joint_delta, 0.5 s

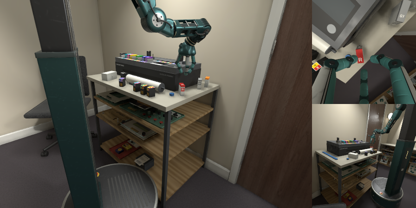R joints -3 23 71 40 -110 65, 482 98 920, 6 8 -100, 58 -82 -3, 35, tips 0 -26 153, 22 13 153, -22 13 153. Torso joints 830. Base. Camera -34 -715 1107, 35 85 -38, 93 -38 2

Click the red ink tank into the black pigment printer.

R489508395423521414499t500500500i500500500m500500500 B500500500
